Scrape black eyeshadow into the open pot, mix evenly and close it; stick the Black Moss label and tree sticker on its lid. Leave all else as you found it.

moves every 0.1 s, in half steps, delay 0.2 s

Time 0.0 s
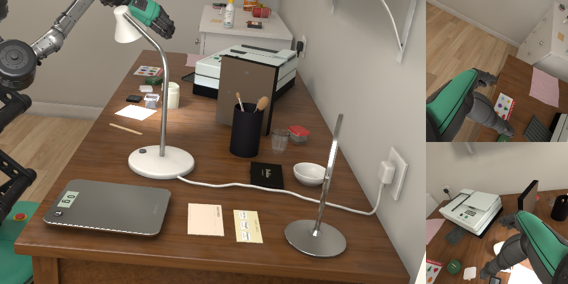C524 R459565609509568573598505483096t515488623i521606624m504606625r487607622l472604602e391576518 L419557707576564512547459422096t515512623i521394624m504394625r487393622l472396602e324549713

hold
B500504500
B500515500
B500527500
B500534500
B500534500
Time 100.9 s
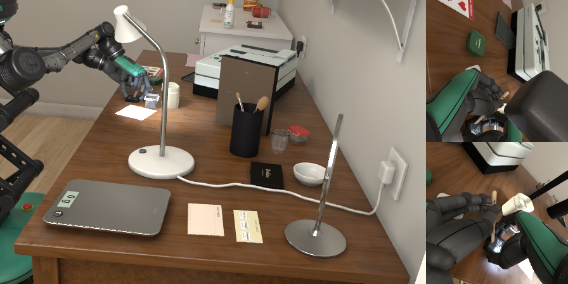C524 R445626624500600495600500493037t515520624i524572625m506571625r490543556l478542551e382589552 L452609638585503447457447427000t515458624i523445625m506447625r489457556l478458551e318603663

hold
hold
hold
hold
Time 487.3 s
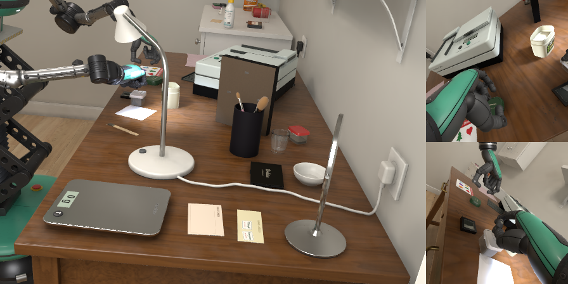C524 R446618613524587544541450577000t533578595i528601624m505540564r490537559l478538555e347594551 L450608667505599489400506507017t517476606i517430608m507457574r490460566l478460559e366587731

R497490602 L498516591e466466559
R497490602 L500518592503502502500
R497490602 L499520594502502504500
R497494597 L500522592502502504500
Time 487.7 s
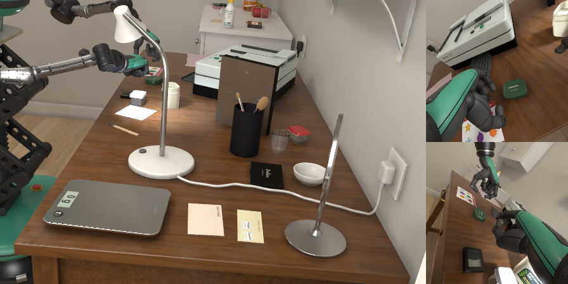C524 R445616636523587544541450577000t533578595i529609622m505540564r490537559l478538555e351596559 L449612687503599490401504509017t517476606i517430608m507457574r490460566l478460559e357581745

R502498589496502502500 L500522592502502504500
R503500583490502506500e537496549 L501518586502504504500
R506502575483500509500e554482534 L501510554502502501500
R508504567477500512500e571470525
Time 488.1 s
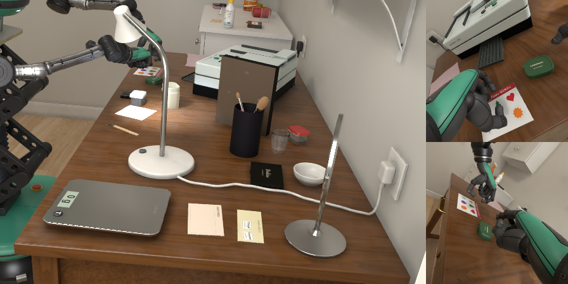C524 R446615656522588542542453578000t533578595i529610621m505540564r490537559l478538555e357598571 L449616708500600493401501511017t517476606i517430608m507457574r490460566l478460559e350573754

R511508562473500515500e579464527 L500502500
R510510559473500515500e580456534
R512512560473500515500e573452546
R514512556471500514500e560454564
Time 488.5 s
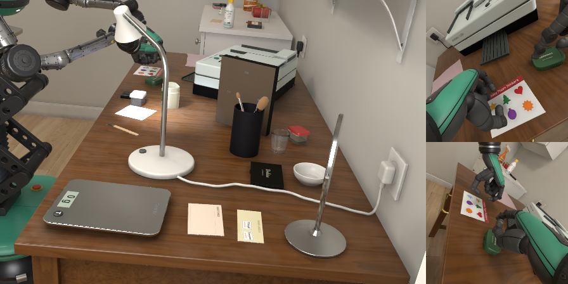C524 R447617669514595528545469584000t533578595i529610621m505540564r490537559l478538555e372593578 L450617712500600493401501512017t517476606i517430608m507457574r490460566l478460559e349571756

R512514555471500514500e548454576
R510510554476500514500e542450575
R506504534486500508500e525466544
hold
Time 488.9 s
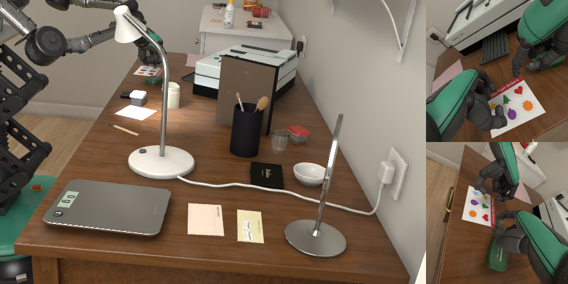C524 R450621682502600504547495588000t533578595i529610621m505540564r490537559l478538555e385582591 L450617712500600493401501512017t517476606i517430608m507457574r490460566l478460559e349571756

L498498499
hold
hold
hold
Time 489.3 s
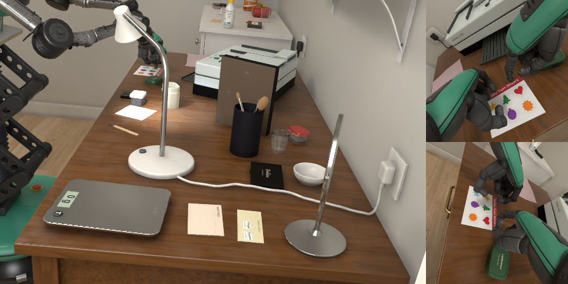C524 R450621684500600500547500588000t533578595i529610621m505540564r490537559l478538555e389578597 L450617712500600493401501512017t517476606i517430608m507457574r490460566l478460559e349571756

R501500503
hold
hold
R500500500
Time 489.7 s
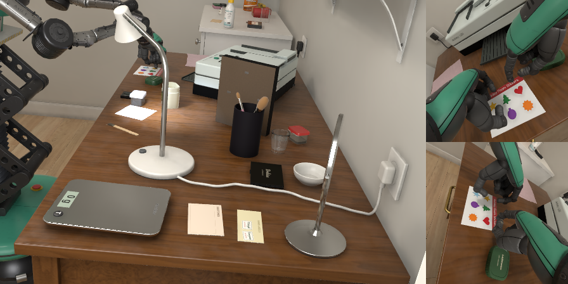C524 R450621685500600500547500588000t533578595i529610621m505540564r490537559l478538555e389578597 L450617712500600493401501512017t517476606i517430608m507457574r490460566l478460559e349571756

hold
hold
hold
hold
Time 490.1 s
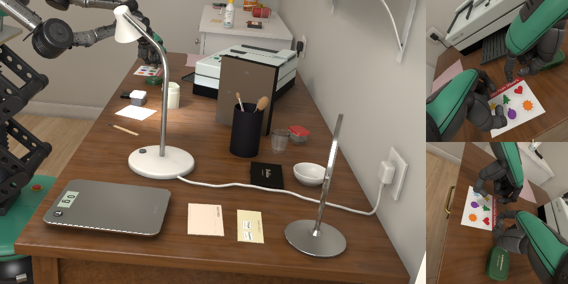C524 R451621685500600500547500588000t533578595i529610621m505540564r490537559l478538555e389578597 L450617712500600493401501512017t517476606i517430608m507457574r490460566l478460559e349571756

hold
R504516505e505492503 L503510499
R508532509e509486508 L506520497
R507528508e508486507 L509524496
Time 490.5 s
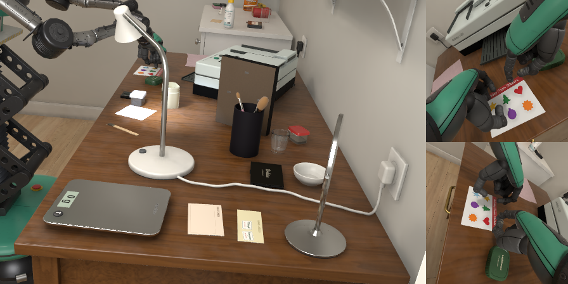C524 R451622685500600500547500588000t533578595i529610621m505540564r490537559l478538555e389578597 L450617712500600493401501512017t517476606i517430608m507457574r490460566l478460559e349571756

R502520504e506492501 L509522496
R502514501e505494499 L509522496
R500514500e504496498 L507522495
L505512499
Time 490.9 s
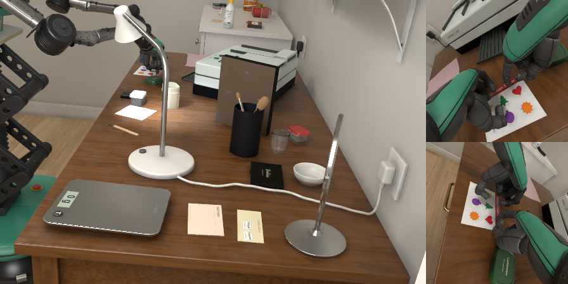C524 R452627686500600500547500588000t533578595i529610621m505540564r490537559l478538555e390575598 L451622712500600493401501512017t517476606i517430608m507457574r490460566l478460559e350573754

R499508497 L503504499500498500500
R498506499497500501500 L500500500
hold
R500506500
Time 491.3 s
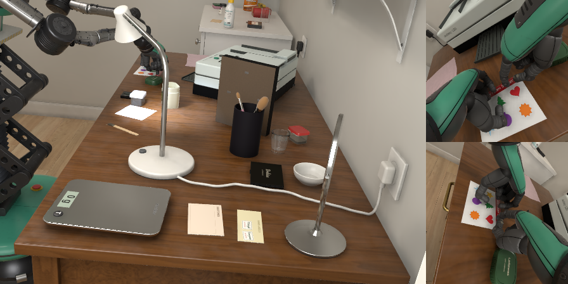C524 R452628686500600501547499588000t533578595i529610621m505540564r490537559l478538555e391575598 L453625711500600493401501511017t517476606i517430608m507457574r490460566l478460559e351575753

hold
hold
hold
hold
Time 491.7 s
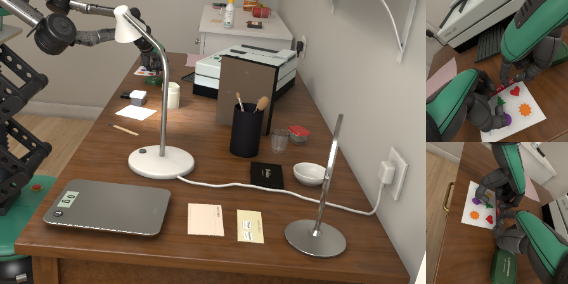C524 R452628687500600501547499588000t533578595i529610621m505540564r490537559l478538555e391575598 L452625711500600493401501511017t517476606i517430608m507457574r490460566l478460559e351575753

Ri501500500
hold
hold
hold
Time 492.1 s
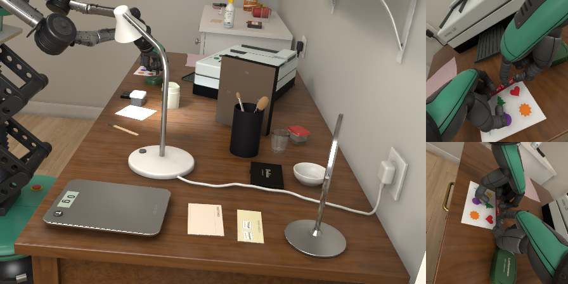C524 R452628687500600501547499588000t533578595i529610621m505540564r490537559l478538555e391575598 L452625711500600493401501511017t517476606i517430608m507457574r490460566l478460559e351575753

R498506499
hold
Ri500499500
hold
